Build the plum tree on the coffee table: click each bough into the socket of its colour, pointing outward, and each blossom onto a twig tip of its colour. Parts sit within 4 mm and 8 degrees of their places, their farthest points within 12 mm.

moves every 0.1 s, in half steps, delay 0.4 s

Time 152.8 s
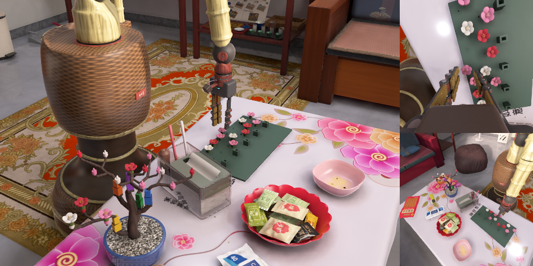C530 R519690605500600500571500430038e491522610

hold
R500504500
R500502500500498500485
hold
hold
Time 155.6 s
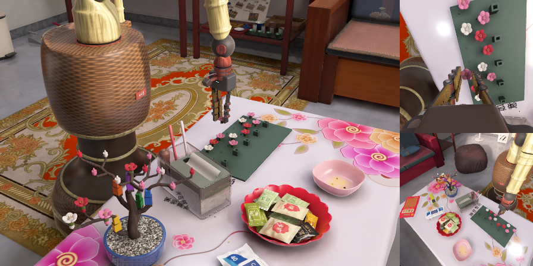C530 R518680603501600500572499431027e486513609

R463450414
R463454411
R462460410
R463462406
R460466406
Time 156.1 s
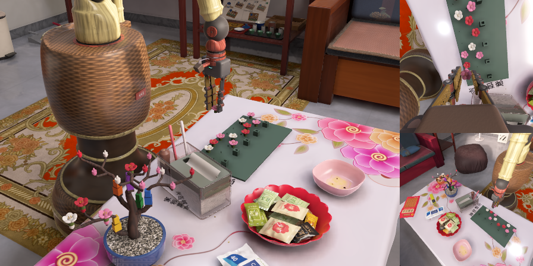C530 R510661584501600500572500431027e472497599

R460470406
R462472404
R462472404
R460476403
R460478403
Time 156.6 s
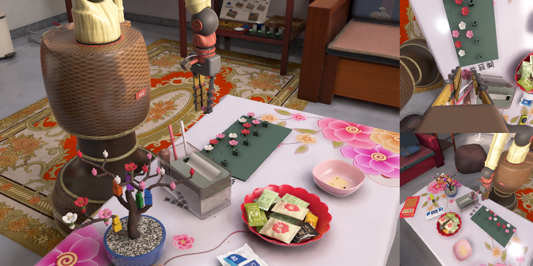C530 R500649560501600501572500431027e459490588

R460478403
R459480402
R459482402
R460484403500500500500
R460486403
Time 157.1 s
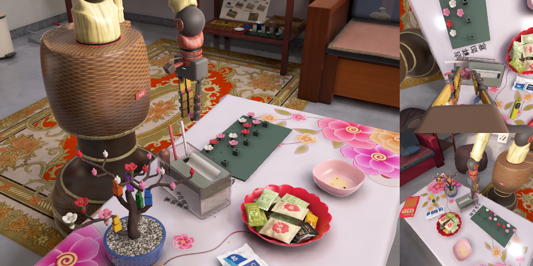C530 R490642534500600500572500431027e450488577

R460486403
R459488404
R462490407
R466496420
R474502435
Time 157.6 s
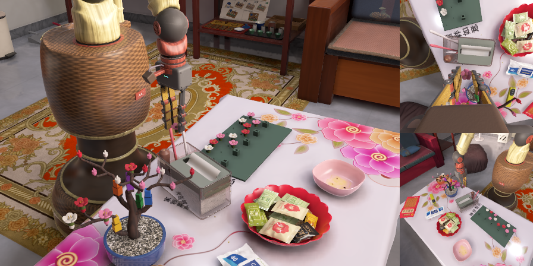C530 R479636507500600501572500431027e442490565

R482510461497500500500
R491514480
R496512496
R499506501
hold
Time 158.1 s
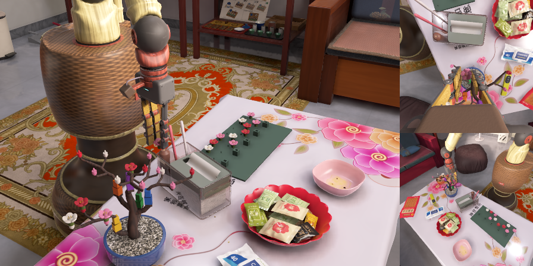C530 R469634484500600501572501430027e438496554

hold
hold
hold
hold
R501500504
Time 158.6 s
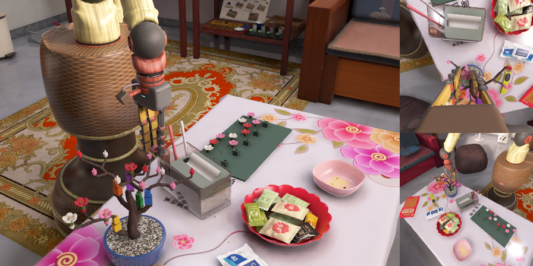C530 R468637481500600500572500430027e437498552

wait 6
R500512503
R499526504
R499538504
R497542503
R497536503
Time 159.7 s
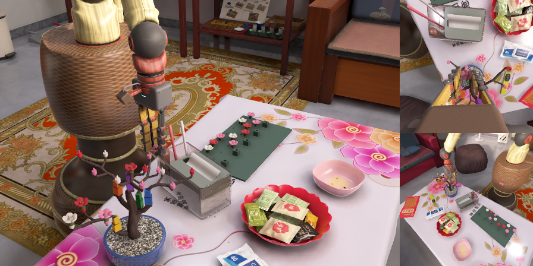C530 R469637481500600500572500430027e437498552

R499526504
R499522504
R499524504
R499520504
R497518506
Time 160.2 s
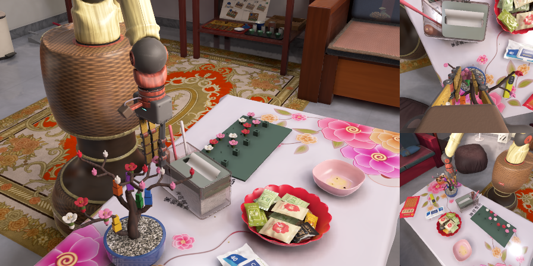C530 R468646482500600500572500430027e439503549

R497520506500500500504
hold
R499514504
R499508504500502500504
R500500503
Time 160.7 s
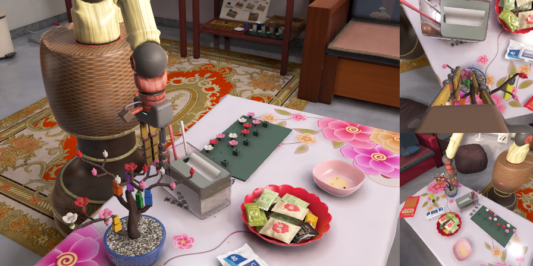C530 R468649482500600500572500431028e440505547

R499496501500500500500
R499494501
hold
hold
hold
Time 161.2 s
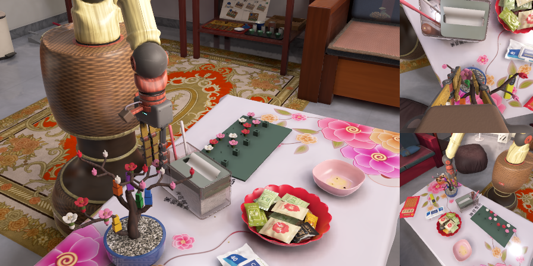C530 R468649482500600500572500430029e440505548

hold
R500496503500502500510
R500496503500500500509
hold
hold
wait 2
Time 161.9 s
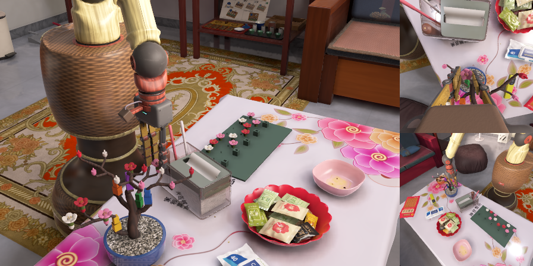C530 R468648482500600500572500430029e439505548

hold
hold
hold
hold
R499496501
R500482503
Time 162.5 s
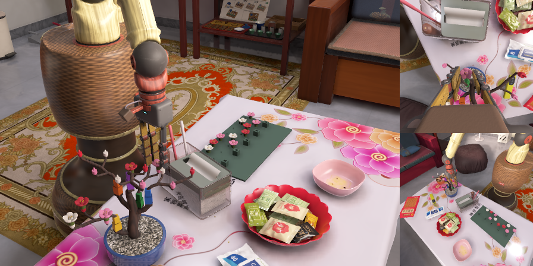C530 R468648482500600500572500431036e439505548

R504474510500502500500
R513478527500504500500
R523486551500504500500
R534492572500506500500
R541496587500508500500
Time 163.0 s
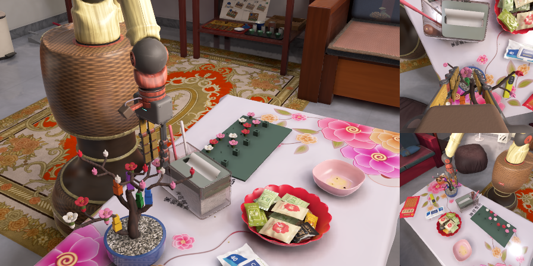C530 R469645482500600500572500430038e439503549

R544500596500508500500
R542502597500508500500
R542504597501508499500
R541508598503508500500
R541510598503508500500
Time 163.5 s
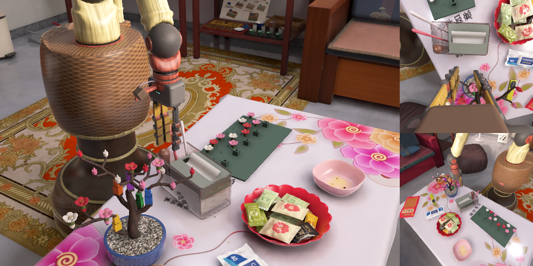C530 R477642499500600499568500426038e442497558

R541512598501508499500
R541512598500508500500
R540514597500508500500
R538518598501508499500
R538522596501508499500
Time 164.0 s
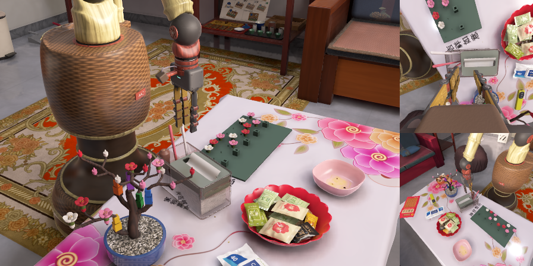C530 R489644525500600500562500421038e449492571

R538524596501508499500
R535530596503508500500
R537532594501508499500
R535538593501508499500
R532544590501508499500
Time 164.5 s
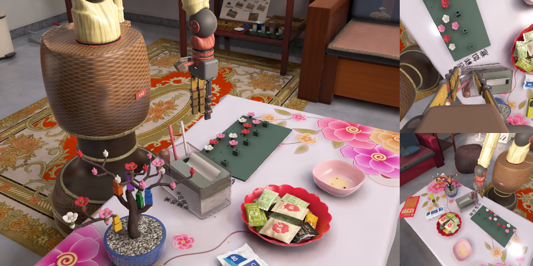C530 R500648552500600499556499417038e458491583

R529554584501508499500
R529562579501508499500
R525572572501508499500
R519584561501508499500
R513590544501508499500
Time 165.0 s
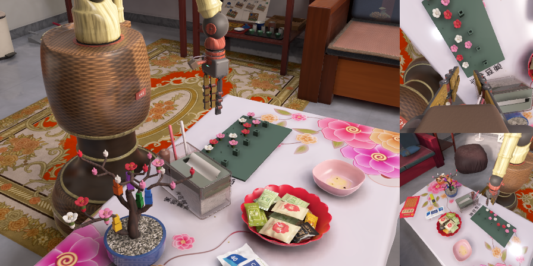C530 R510658577500600499549499413038e469495595

R507590527501506499500
R504574513501504499500
R500552506501504499500
R500530500
R499514499
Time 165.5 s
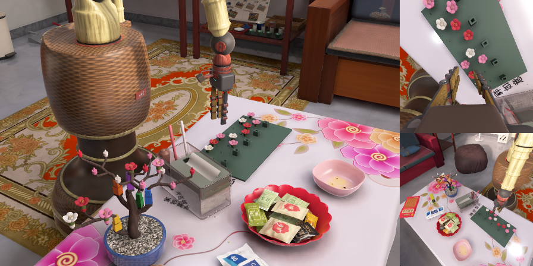C530 R516680594499600499542499409038e484511603

hold
R499502499
hold
hold
hold
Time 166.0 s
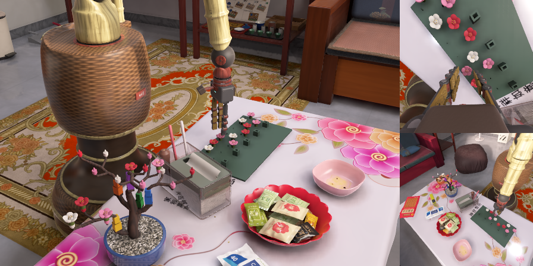C530 R517690595500600500540500408038e489522603

hold
hold
R499500499
hold
R499502499
R499502499
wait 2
R499508499
R499516499
R499524499
R500528500
R499524501
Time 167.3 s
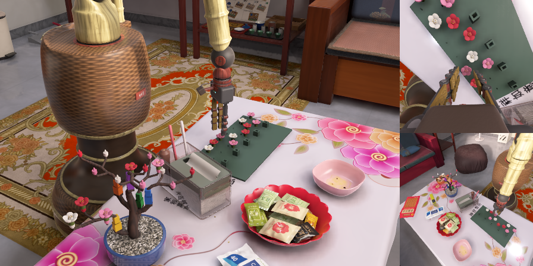C530 R517690595500600500540500408038e489522602

R497518500
hold
R499504499
hold
R499502501500500500485
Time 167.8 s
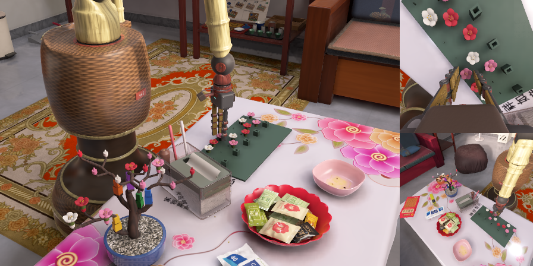C530 R517696595499600500540500408038e492527602

hold
R497500500
hold
hold
hold
hold
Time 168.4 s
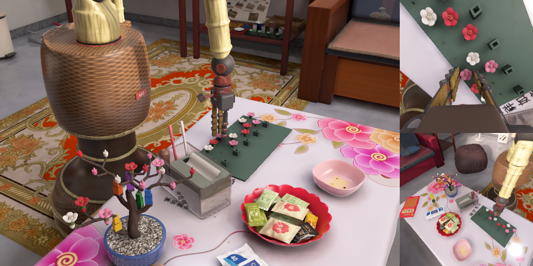C530 R517697595500600500540500408038e492528602

hold
hold
hold
R500488500501500499496
R499470499
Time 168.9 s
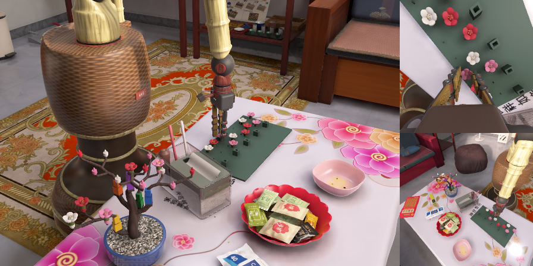C530 R517696595500600500540500408027e492528602

R497442494
R494420489
R488408478
R480406464
R471412449
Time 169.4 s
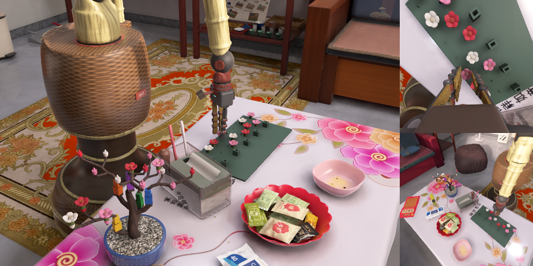C530 R517692594500600500540500409027e491525602

R465420438
R461428428
R458436423
R454444419
R451450416
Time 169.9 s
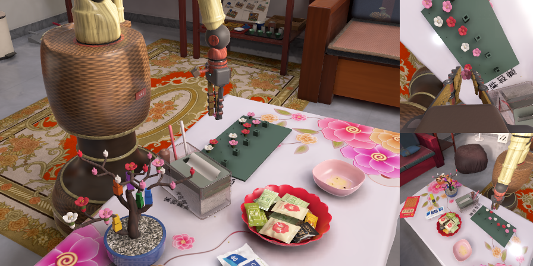C530 R511667585501600500540500409027e477504599

R451456413
R449458412
R449462409
R448466407
R448470407
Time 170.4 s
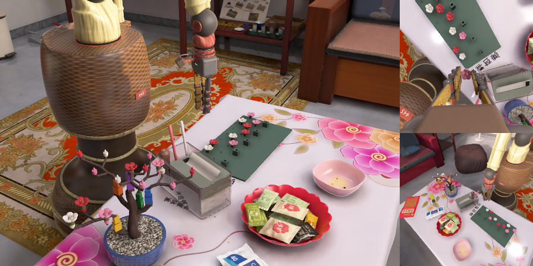C530 R500651564501600501540500409027e461491590

R448472407
R448474407
R446476406
R446478406
R446480406
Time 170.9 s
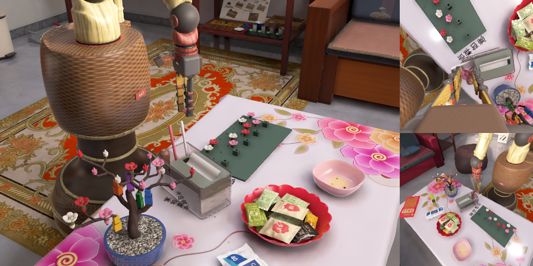C530 R486641540500600501540500408027e448486581

R446482406
R446488409
R452492417499500499500
R461498431
R475508457
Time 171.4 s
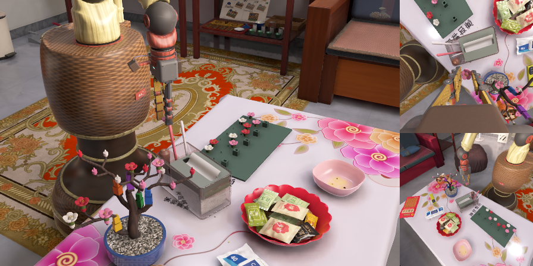C530 R471634514500600501540500408027e438485572

R487514479
R494514494
R497506500499500501500
R499502501
hold
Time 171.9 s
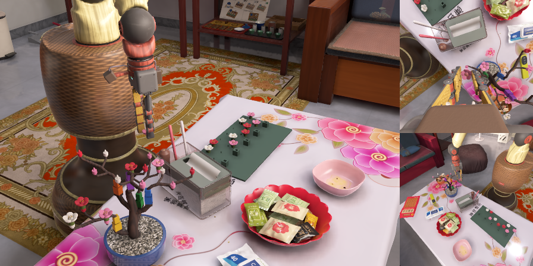C530 R461633496501600501540500408027e433489562

hold
hold
R500500503
R501500504
hold
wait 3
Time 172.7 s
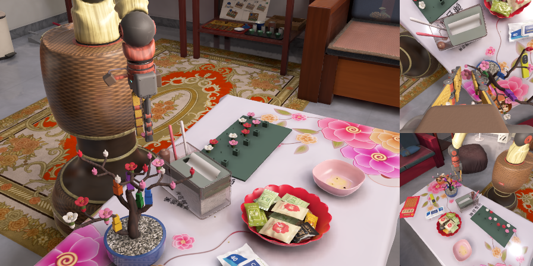C530 R461635496500600500540500408027e433490561

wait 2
R499512504
R499526504
R499538504
R500544503
R500538503
R500526503
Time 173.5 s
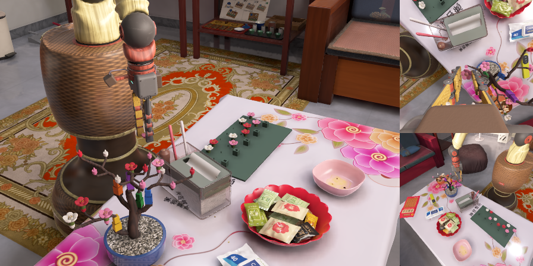C530 R461636496500600500540500408027e433491560

R499522504
R497522506
R497518506
R497518506
R497520506
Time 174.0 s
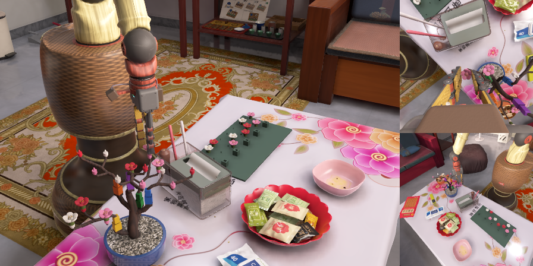C530 R461646497500600500540500408027e435496556

hold
R497514503
R497508503
R499500501
R499496501
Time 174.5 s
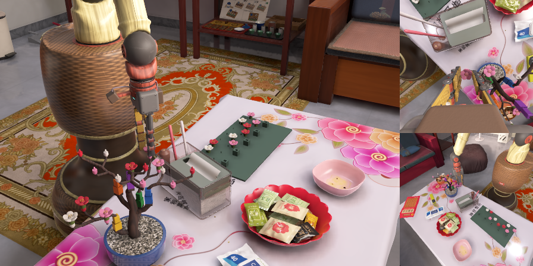C530 R461647497500600500540500409029e436497555

hold
hold
R499496501500500500510
R499496501500500500509
hold
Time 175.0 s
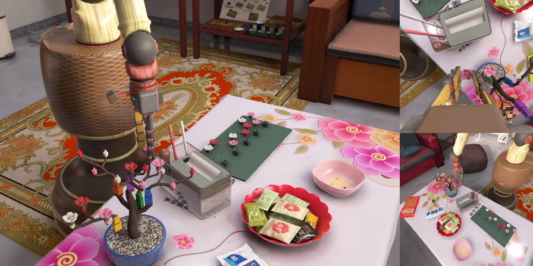C530 R461647496500600500540500409029e436497556

hold
hold
R500502503
R500494503
R500480503
R510474507500498500500
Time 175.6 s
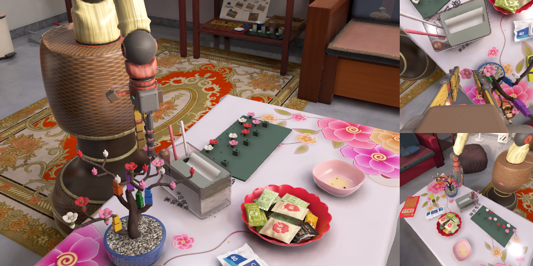C530 R461646496500600500540500409039e435497556

R527480518500494500500
R549490533500488500500
R570496551500484500500
R577502567500480500500
R579510577500478500500
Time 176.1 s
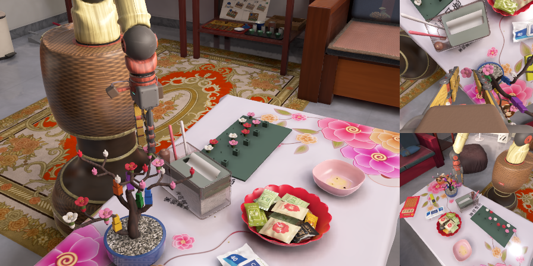C530 R462643497500600500541500409038e435494558

R573514582501478499500
R568518585501478499500
R561522592500478497500
R555526595500478497500
R548528597501478499500
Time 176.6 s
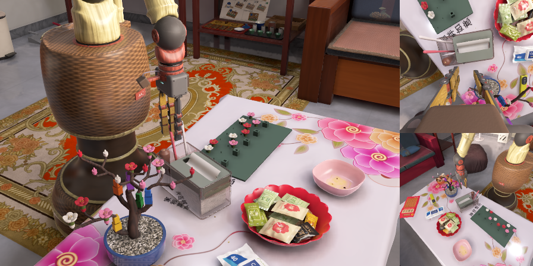C530 R480642511499600500555500416038e445493566

R541534598501478499500
R535540599501480499500
R527548599501480499500
R520556594501478499500
R513564590501478499500
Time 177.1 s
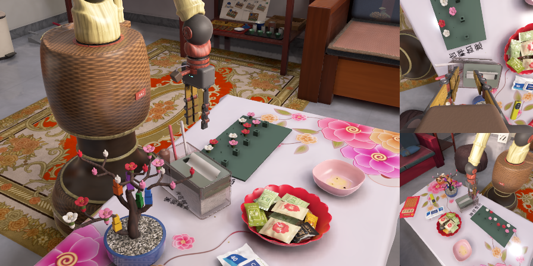C530 R497648536500600500571500429038e456493576

R505576583501478499500
R501586571501478499500
R498594551501480499500
R495598531501480499500
R495584514501486499500
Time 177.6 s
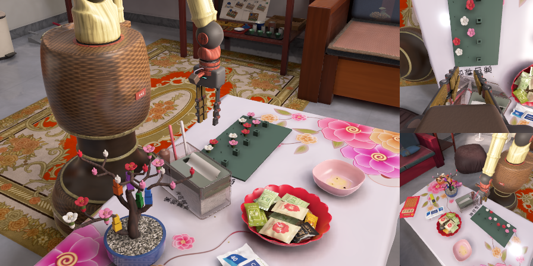C530 R505661562500600499584500445038e468499586

R496560504
R497534500
R497516500
R499506499
hold
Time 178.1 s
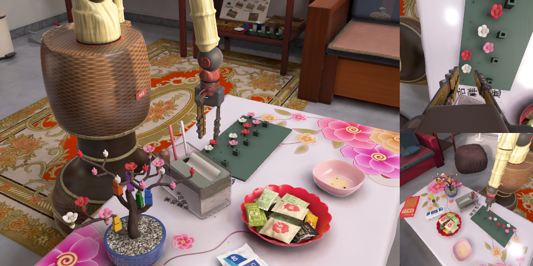C530 R505685574499600500592501461038e480517587

R497502500500498500500
hold
hold
R499508499
R499516499
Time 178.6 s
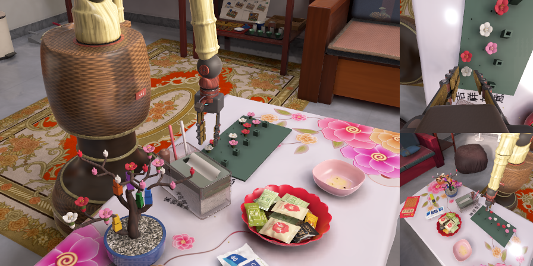C530 R505690574500600500592500461038e482521586

R496524499
R496528499
R499526499
R499518499
R499510499
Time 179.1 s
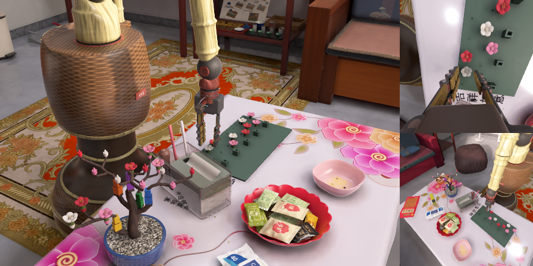C530 R505691574500600500592500462038e482523586

hold
hold
R500500500500500500485
hold
hold
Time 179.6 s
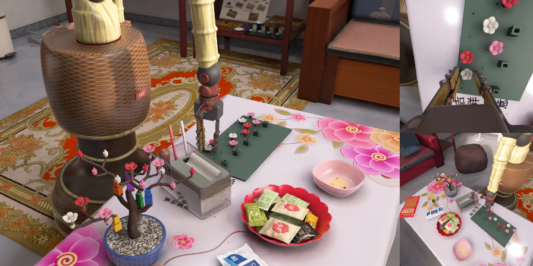C530 R505697574500600500592500462038e484527584

hold
hold
hold
hold
hold
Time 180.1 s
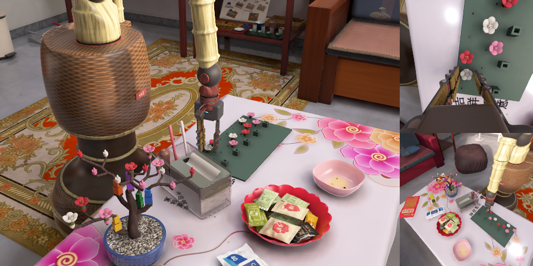C530 R505697574500600500592500462036e484527585

hold
R497502500500500500495
hold
hold
hold
